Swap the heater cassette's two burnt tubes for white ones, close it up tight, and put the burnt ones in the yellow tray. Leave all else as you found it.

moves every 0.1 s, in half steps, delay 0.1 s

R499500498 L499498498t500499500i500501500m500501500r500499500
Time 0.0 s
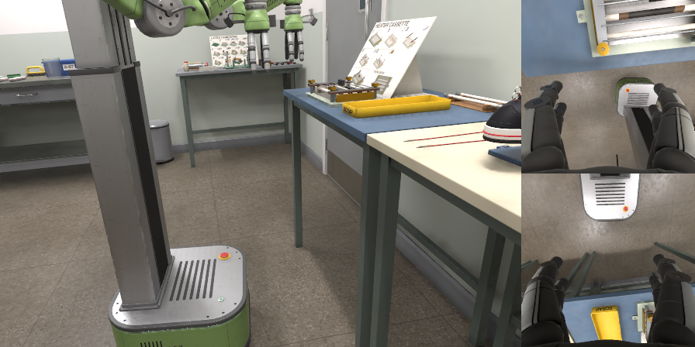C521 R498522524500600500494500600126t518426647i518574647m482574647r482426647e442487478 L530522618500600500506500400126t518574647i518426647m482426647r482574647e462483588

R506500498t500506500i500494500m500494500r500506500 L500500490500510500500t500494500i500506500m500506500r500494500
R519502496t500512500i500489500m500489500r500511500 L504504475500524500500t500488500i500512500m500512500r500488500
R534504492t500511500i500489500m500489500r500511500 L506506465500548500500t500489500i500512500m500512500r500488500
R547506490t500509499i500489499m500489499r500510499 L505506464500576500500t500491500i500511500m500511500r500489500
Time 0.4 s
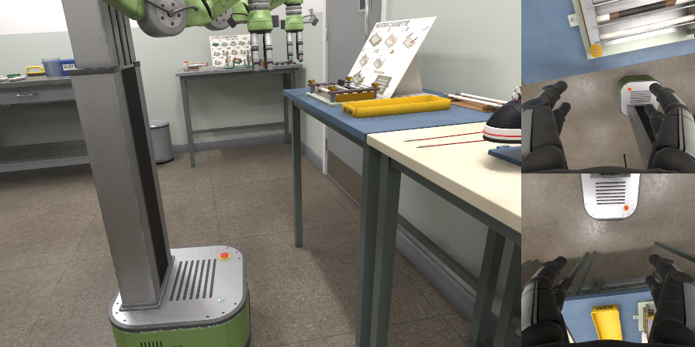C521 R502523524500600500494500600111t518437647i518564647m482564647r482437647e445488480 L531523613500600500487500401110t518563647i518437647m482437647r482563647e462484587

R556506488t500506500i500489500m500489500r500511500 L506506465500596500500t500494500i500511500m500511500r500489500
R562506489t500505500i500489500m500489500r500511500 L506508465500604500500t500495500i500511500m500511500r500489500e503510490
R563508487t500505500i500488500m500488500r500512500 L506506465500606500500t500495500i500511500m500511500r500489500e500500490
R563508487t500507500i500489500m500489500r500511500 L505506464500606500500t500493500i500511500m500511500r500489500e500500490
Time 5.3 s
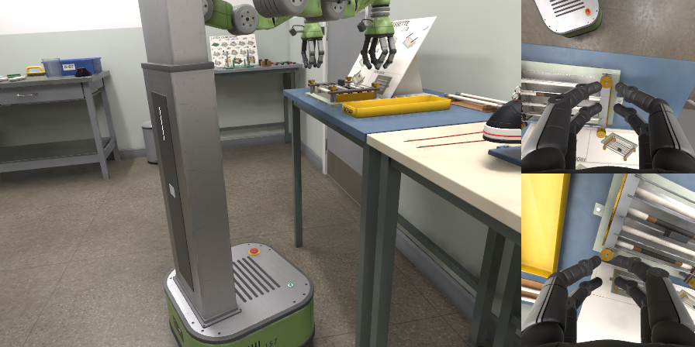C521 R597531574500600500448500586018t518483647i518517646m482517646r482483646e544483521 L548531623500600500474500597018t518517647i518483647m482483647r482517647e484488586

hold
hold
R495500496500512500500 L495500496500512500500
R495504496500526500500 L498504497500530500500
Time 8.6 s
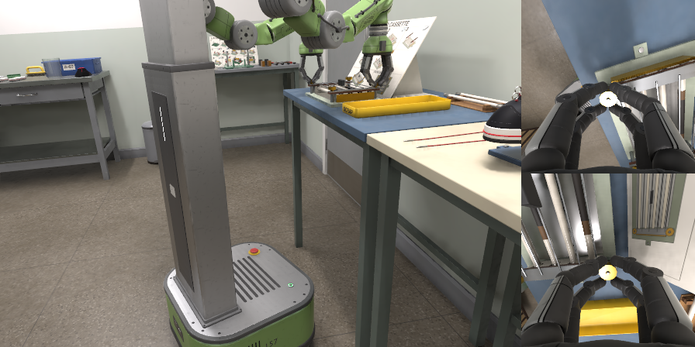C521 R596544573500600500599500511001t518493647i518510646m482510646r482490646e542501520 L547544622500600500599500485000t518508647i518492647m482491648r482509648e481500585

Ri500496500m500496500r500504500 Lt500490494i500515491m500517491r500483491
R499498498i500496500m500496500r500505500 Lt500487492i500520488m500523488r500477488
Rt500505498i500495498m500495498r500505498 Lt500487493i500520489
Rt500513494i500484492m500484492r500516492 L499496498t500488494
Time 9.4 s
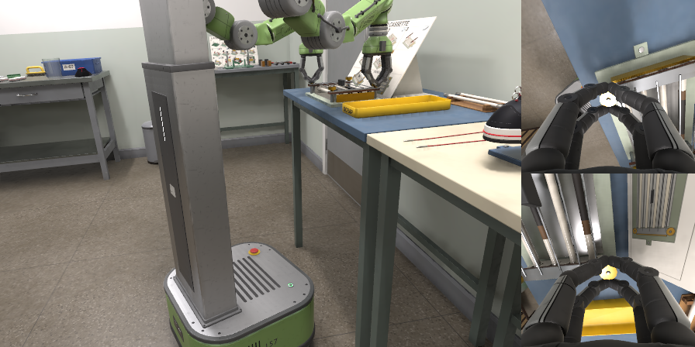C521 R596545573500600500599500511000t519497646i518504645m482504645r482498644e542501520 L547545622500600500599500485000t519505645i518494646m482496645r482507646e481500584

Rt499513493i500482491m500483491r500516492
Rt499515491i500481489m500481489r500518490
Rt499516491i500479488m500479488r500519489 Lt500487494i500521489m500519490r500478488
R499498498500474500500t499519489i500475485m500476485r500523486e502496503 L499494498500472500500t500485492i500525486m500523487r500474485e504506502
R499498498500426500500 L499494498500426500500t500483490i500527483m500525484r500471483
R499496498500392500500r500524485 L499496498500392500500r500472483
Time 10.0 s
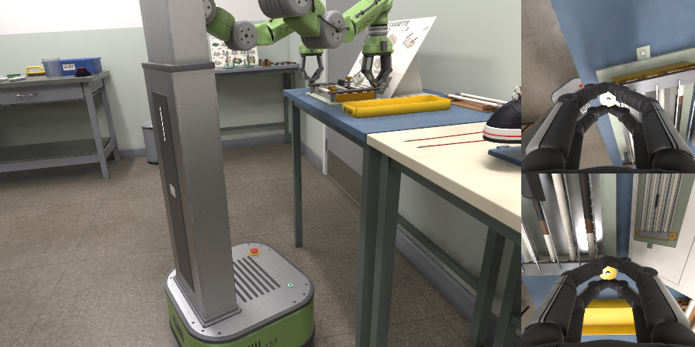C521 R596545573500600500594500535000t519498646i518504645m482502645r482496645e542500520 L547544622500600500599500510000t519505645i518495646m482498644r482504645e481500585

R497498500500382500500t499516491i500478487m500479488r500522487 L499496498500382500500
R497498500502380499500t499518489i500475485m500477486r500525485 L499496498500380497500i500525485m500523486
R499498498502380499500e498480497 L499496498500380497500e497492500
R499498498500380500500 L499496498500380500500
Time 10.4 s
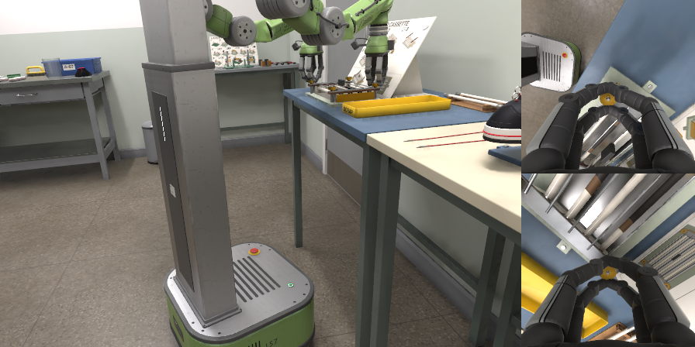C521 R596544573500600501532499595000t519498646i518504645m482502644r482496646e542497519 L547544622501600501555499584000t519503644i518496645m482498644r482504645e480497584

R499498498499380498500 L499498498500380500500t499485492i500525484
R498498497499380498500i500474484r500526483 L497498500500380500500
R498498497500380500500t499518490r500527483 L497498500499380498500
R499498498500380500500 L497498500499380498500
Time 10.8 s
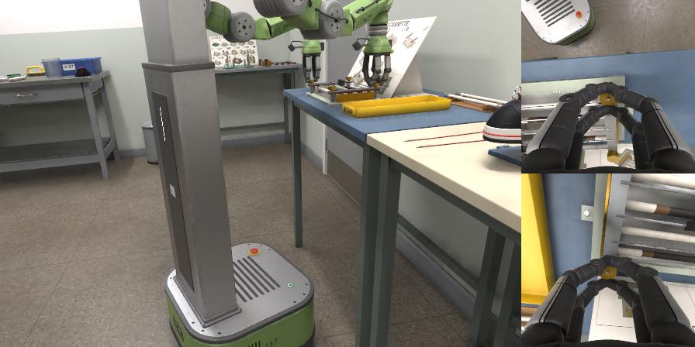C521 R596544573500600500446500584000t520499645i518505646m482501644r482495646e541494519 L547544622500600501469500595000t519502644i518496646m482498644r482504645e480493584

R499498498500380500500 L499498498499380498500
R499498498499380498500 L499498498500380500500
R499498498502380499500e500494500 L499498498500380500500e501488502
R499498498502380499500 L499498498499380498500i500526484m500523486
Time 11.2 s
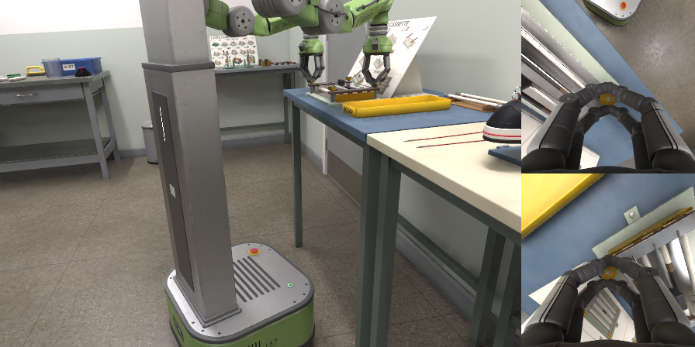C521 R596544573500600500401500511000t520500645i518506646m482501644r482494646e541491518 L547544622500600501407500536000t519502644i518496646m482498644r482504645e480489584

R499498498500380500500 L499498498499380498500e501500502
R499498498499380498500m500478486 L497498500499380498500
R499498498500380497500t499517490 L499498498500380500500r500474484e501502502
R499500498502380499500 L498498497500380500500e503506500
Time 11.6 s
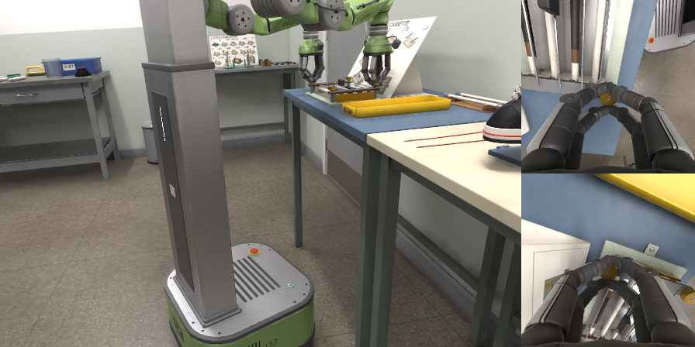C521 R596544573500600500429500430000t520501645i518507647m482501644r482494646e541488518 L547544622500600501414500450000t519502644i518496646m482498644r482504646e479488584

R499498498500378500500 L499498498499378498500t499485492i500526483
R499498498500380500500 L499498498499378498500e501502502
R499500498500380500500i500470482 L498498497500380500500m500523486
R499500498500380500500r500529482 L499498498500380500500r500473483e501504502
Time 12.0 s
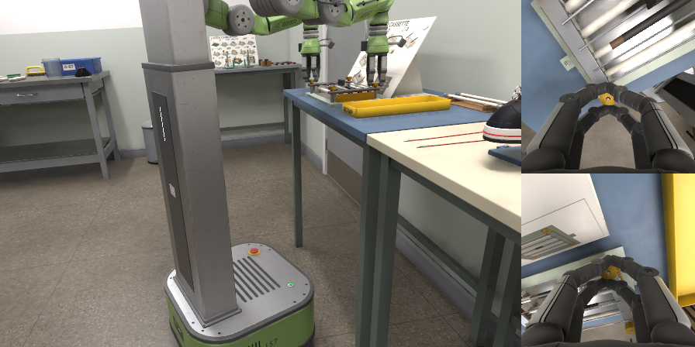C521 R596544573500600500511500401000t520502644i518508647m482500644r482494647e541484518 L547544622500600500486500401000t519502644i518496646m482498644r482504646e480488584

R499498498502380499500 L499500498499380498500i500527483m500524486
R499498498502380499500 L499500498500380497500e500502500
R499498498500380500500i500469481 L499498498500380500500
R500498497500406500500t499513492i500472483m500481489r500527484 L499498498500406500500t499488493i500524485m500521488r500476485
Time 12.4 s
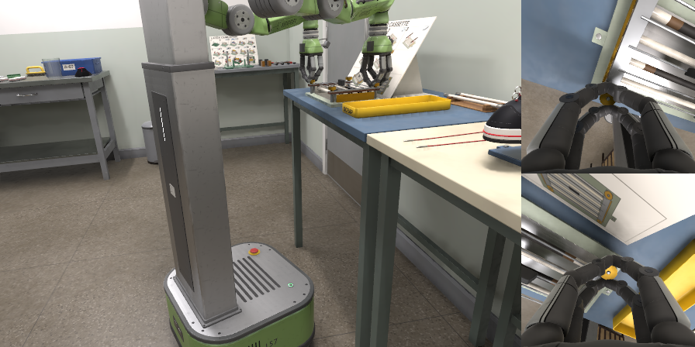C521 R595544573500600500584500446000t520502644i518509648m482500644r482492647e541481518 L547544622500600500568500427000t519502644i518495646m482499644r482504646e479488584

R500496500500454500500t499501497i500484491m500494496r500514492 L499498498500454500500t499498498i500511493m500507495r500489493
R500496500500514500500t499487502i500502498m500510502r500497499 L499496498500514500500t499510501i500495499m500491501r500505499
R499496498500574500500t499483503i500507499m500516503r500492500e502500503 L499496498500574500500t499514503i500488501m500486503r500511501e504518502
R499496498502608499500t499485503i500509500m500516503r500490500 L499496498502608499500t500514503i500487501m500484503r500513502
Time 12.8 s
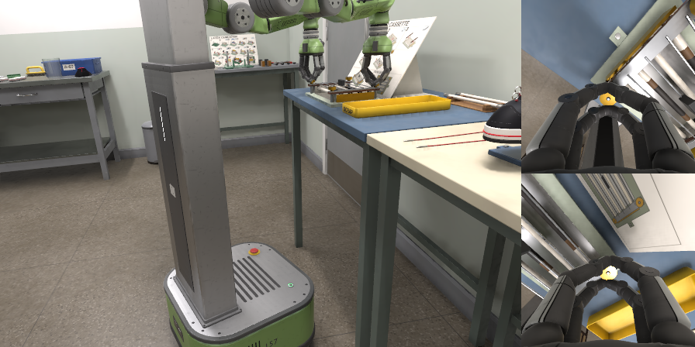C521 R596544573500600500582500443001t519492645i518509646m482506644r482492646e541480518 L547544622500600500565500424001t518509645i518492646m482494644r482508645e479488584

R499496498500620500500t499490501i500508501m500514503r500491501 L499498498502618499500t500510502i500489501m500486503r500511502
R497498500500622500500t500497500m500505501r500496500 L499498498501620502500t500503501i500496501m500493501r500504501
R499500498500620500500i500501500m500501500r500499500 L499500498501620502500t500499500i500499500m500499500
R499500498500620500500m500498500 L499500498501620502500i500501500m500502500r500499500
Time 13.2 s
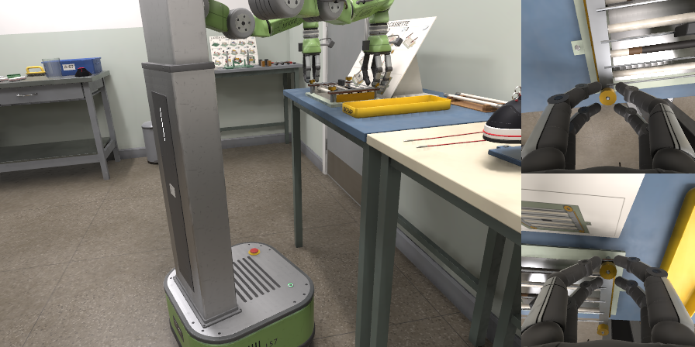C521 R596544573500600500507500400017t518483646i518516646m482518647r482484646e541484518 L547544622500600501482501402019t518517647i518483647m482481647r482517647e480492584

R499498498500620500500 L497498500500620500500
R497498500500620500500 L499498498500620500500i500501500
R499500498500620500500 L499498498501620502500
R499500498501620502500 L499500498501620502500
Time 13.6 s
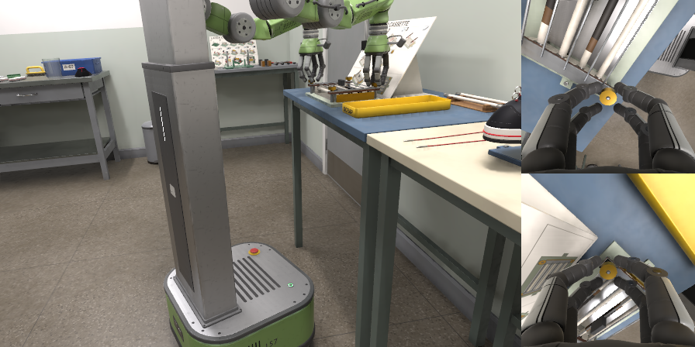C521 R596544573500600500426500433017t519484646i518516646m482516647r482484646e541488518 L547544622500600501412501453016t518516647i518484647m482484647r482517647e480495584

R499498498501620502500 L499500498500620500500
R499498498500620500500 L499500498500620500500
R499500498500618500500 L499498498501620502500
R499500498500620500500 L499498498501620502500
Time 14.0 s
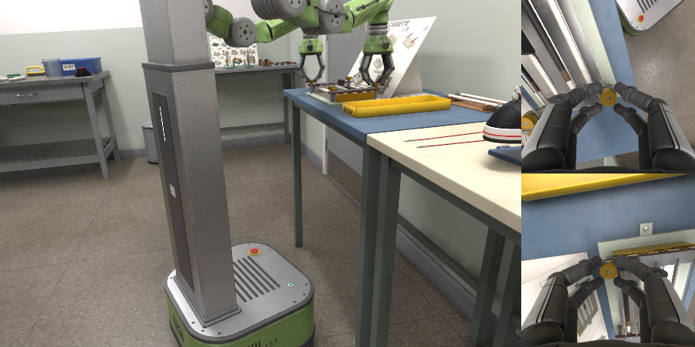C521 R596544573500600500401500515017t519484646i518516646m482516647r482484646e541493518 L547544622501600500408500539016t518516647i518484647m482484647r482517647e481499584

R499498498500620500500 L497498500501620502500
R499498498500620500500 L497498500500620500500
R497498500501620502500e504508502 L499500498500618500500e502506503
R499498498501620502500 L499498498501618502500
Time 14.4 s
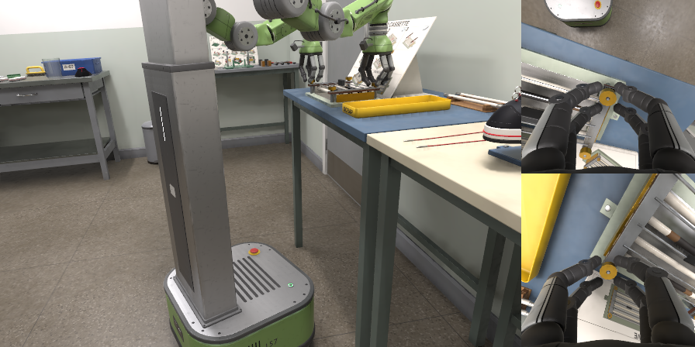C521 R596544573500600500450500587017t519484646i518516646m482516647r482484646e541496519 L547544622501600500473500596016t518516647i518484647m482484647r482517647e481501585

R499500498500618500500 L499498498501620502500
R499500498500620500500 L499500498500620500500
R499498498501620502500 L499498498500620500500
R499498498501620502500t500505500i500496500m500495500r500504500 L499498498502620499500t500495500i500505500m500506500r500494500e500500500
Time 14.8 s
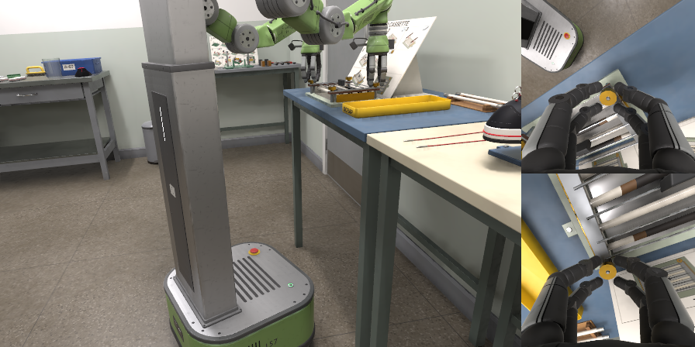C521 R596544573500600500536500593017t519484646i518516646m482516647r482484646e542499519 L546544622500600500558500581016t518516647i518484647m482484647r482517647e482504585

R499498498500620500500 L499498498502620499500
R498498497500620500500t500505500i500496500m500495500r500504500 L498500497501620502500t500495500i500505500m500506500r500494500
R498500497500618500500t500505500i500495500m500494500r500505500 L499500498501620502500t500495500i500505500m500506500r500494500
R499502498500592500500t500505500m500495500r500505500 L499500498500592500500t500495500i500505500m500506500r500494500
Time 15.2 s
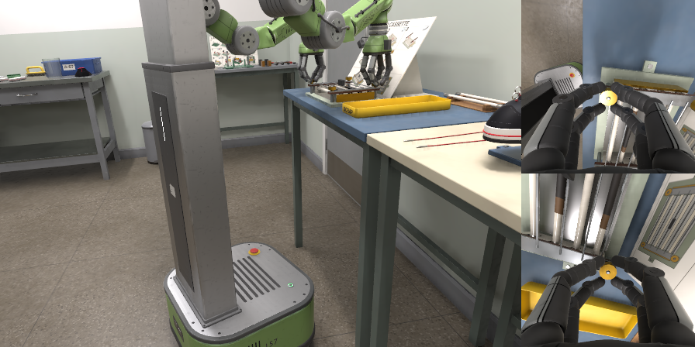C521 R596544572500600500595500530006t519490647i518512646m482510647r482488646e543502520 L547544622500600500600500505004t518510647i518489647m482490647r482510647e483505585

R500500500500546500500t500505500i500495500m500494500r500505500 L499500498500546500500t500495500i500505500m500506500r500494500
Rt500505500i500495500r500505500 Lt500498500m500502499r500498499
Ri500495500r500505500 Lt500493497i500511495m500512494r500487494
Rt500505498i500494497m500492496r500507497 Lt500486492i500521488m500522487r500477487
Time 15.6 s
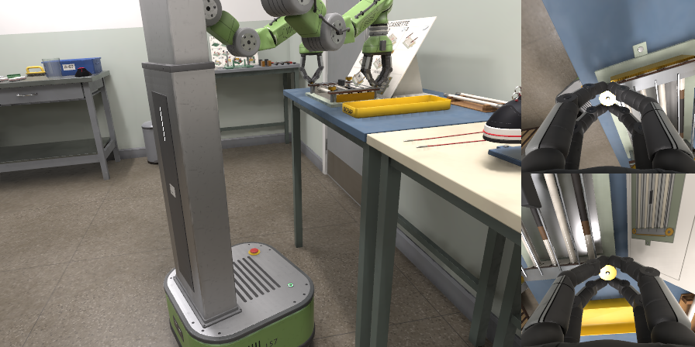C521 R596544573500600500599500510000t519494647i518508647m482507648r482492647e543502520 L547544622500600500599500485000t519506647i518492647m482494647r482507647e483506586

Rt500511495i500485493m500483492r500515493 Lt500484490i500524485m500525485r500474484
R499500498500492500500t500516492i500479489m500477488r500521489 L499498498502492499500t499488494i500519490m500519490r500480489
R499498498500450500500 L499498498502450499500
R497498500502406499500t500516491i500478488m500480488r500519489 L499498498499406498500i500518491
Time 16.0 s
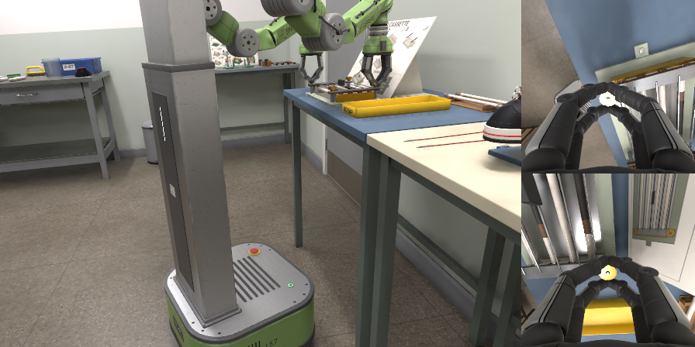C521 R596545573500600500597500526000t519498646i518504646m482502646r482495646e543502520 L547544622500600501600500501000t519504646i518494646m482495646r482506646e482506585

R497498500502384499500t499511494i500483491m500482490r500518490 L499498498499384498500t500488494i500519490r500480489
R497498500500380500500t499509495i500485492m500486492r500516492e499480498 L499498498500380500500t500488494i500518490m500519490r500480489e500490500
R499498498500380500500t499514493i500478488m500479488r500522488 L499496498500380500500t500487492i500519489m500521488r500478488
R499498498500380500500t499514492i500477487r500523487 L499496498499380498500t499486492
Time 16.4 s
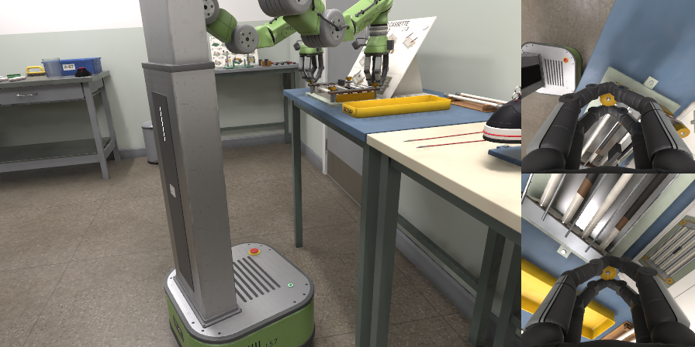C521 R596544573500600500542500591000t519498645i518505646m482501645r482495646e542499519 L547544622500600500564500577000t519504646i518497645m482497646r482503645e482503585

R498498497499380498500i500478488 L499498498499380498500
R499498498499380498500 L499498498500380500500
R499498498500380500500 L499498498500380500500
R499498498500380500500t499513493i500477487 L499498498500380500500i500518490
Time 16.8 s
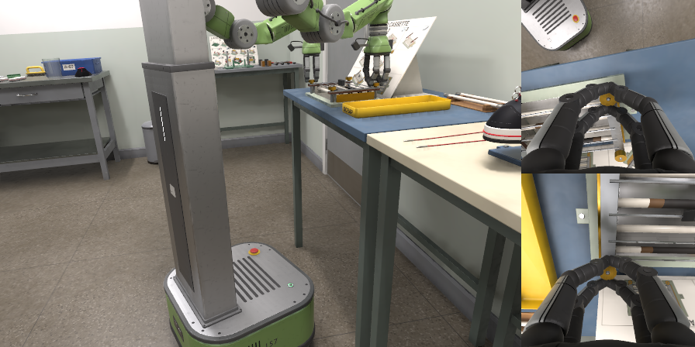C521 R596544573500600500456500590000t519499645i518506647m482501646r482494646e542496519 L547544622500600500479500598000t519504646i518498644m482497646r482503646e481498584

R499498498500380500500 L497498500500380500500
R499498498502380499500 L497498500500380500500
R499500498502380499500 L497498500499380498500
R499498498499380498500 L499498498499380498500r500479488
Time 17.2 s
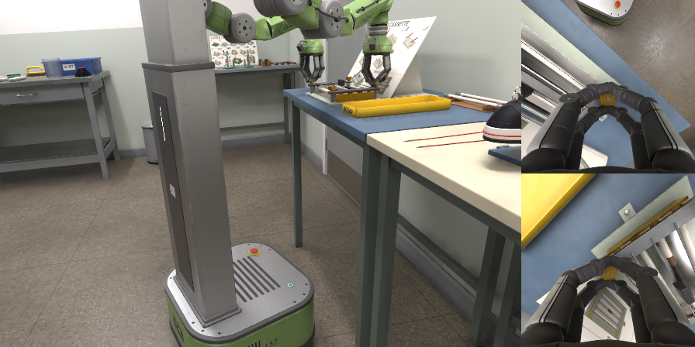C521 R596544573500600501402500522000t519500645i518506647m482501646r482494647e541493519 L547544622500600500411500545000t519504645i518497645m482497646r482502646e480494584

R499498498499380498500 L499498498500380500500
R499500498500380500500 L499498498500382500500
R499500498500380500500 L499498498499382498500
R499498498500380500500e501494502 L499498498499380498500e500490500
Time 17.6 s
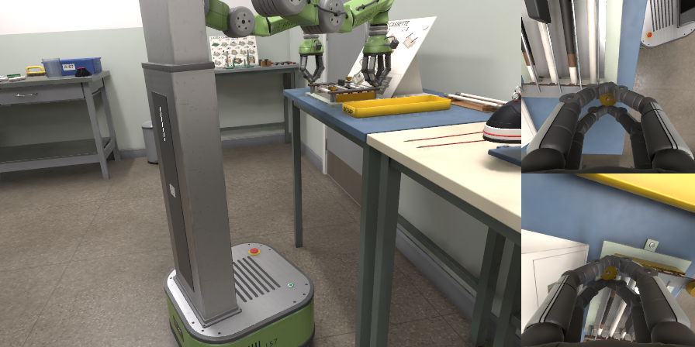C521 R596544573500600500422500438000t519500645i518507647m482501645r482494647e541490519 L547544622500600500409500459000t519504646i518498645m482497646r482502646e480489584

R499500498502380499500 L498498497500380500500
R499500498502380499500 L499498498500380500500e500502500
R499498498500380500500 L499498498499380498500
R499498498499380498500 L499498498499378498500e500506500
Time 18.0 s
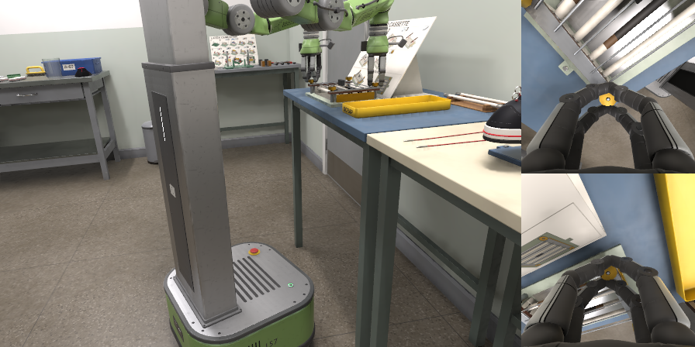C521 R596544573500600500500500400000t519500645i518507647m482500645r482493647e541488518 L547544622500600500475500403000t519504646i518498645m482496646r482502646e479488584

R499498498502380499500 L499498498500380500500e500508500
R499498498502380499500e502490499 L499498498500380500500e500504500
R499500498500380500500 L499500498502380499500
R499498498500388500500t499511494 L499498498502388499500m500521488r500480488e500498500
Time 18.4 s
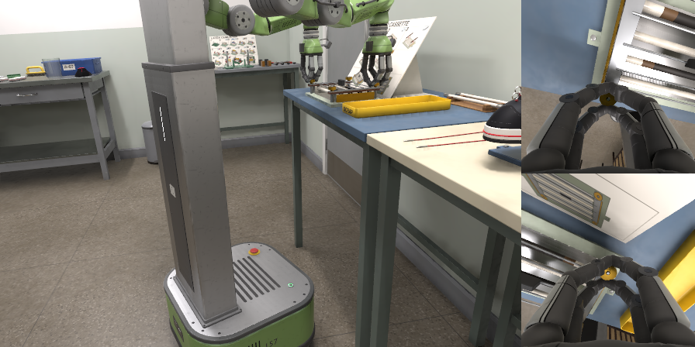C521 R596544573500600500578500437000t519501644i518508648m482500645r482493647e541485518 L547544622500600500559500420000t519504646i518498645m482496646r482502646e479488584

R499498498500430500500t499505497i500482490m500488493r500517491 L499498498500430500500t499492495i500511494m500514492r500487492
R499496498500482500500t499493501i500496496m500504499r500503497 L499496498500482500500t499503499i500497499m500499498r500502498
R499496498500546500500t499484502i500507499m500515501r500493499 L499496498500544500500t499511501i500488502m500489501r500512501
R499496498500594500500t499485502i500509500m500516502r500491500 L499496498500594500500t500512502i500486503m500487502r500514502
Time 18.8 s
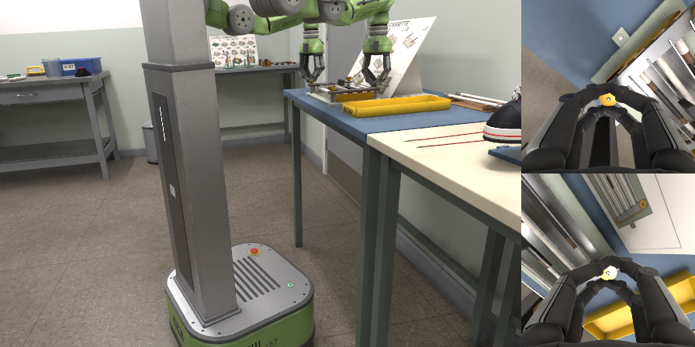C521 R596544573500600500587500451000t519495645i518507645m482503644r482494645e541485518 L547544622500600500572500431000t518507645i518495644m482495644r482505645e479489584

R499496498502616499500t500486502i500511501m500516502r500489501e502506503 L499494498500618500500t500512502i500486503m500486502r500514502e504524502
R497500500500620500500t500495501i500506501m500508502r500494501e501484502 L497498500500620500500t500504501i500493501m500491501r500507501
R497500500500620500500t500499500i500502500m500502500r500498500 L499500498500620500500i500498500m500498500r500502500
R500496500500620500500m500499500 L500498500500620500500t500499500m500501500r500499500
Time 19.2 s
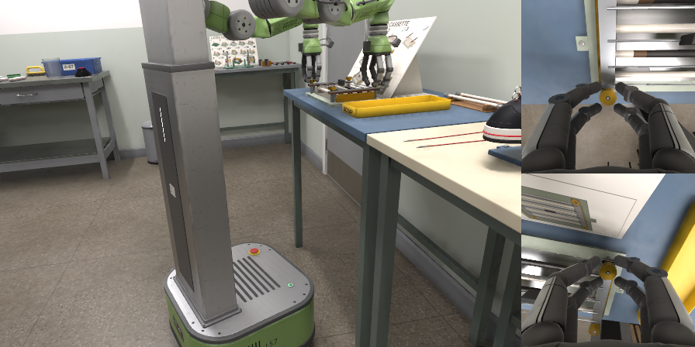C521 R596544573500600500518500402018t518483647i518516647m482518647r482484647e541484518 L547543622500600500493500400018t518517647i518483647m482482647r482517647e480493584

R498500497500620500500t500501500 L498502497501620502500i500501500
R499498498500620500500 L499500498500620500500
R499500498500620500500 L499498498500620500500m500501500
R499500498500620500500 L497498500500620500500
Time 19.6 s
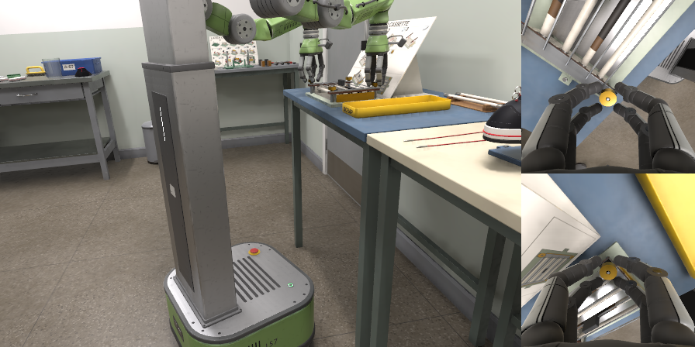C521 R596544573500600500435500424017t518484647i518516647m482516647r482484647e541488518 L547544622500600500418501443017t518517647i518484647m482484647r482516647e480496584

R499498498501620502500 L499498498501620502500
R499498498501620502500 L499498498501620502500
R499500498500620500500 L499500498500620500500
R499500498500620500500 L499500498500620500500
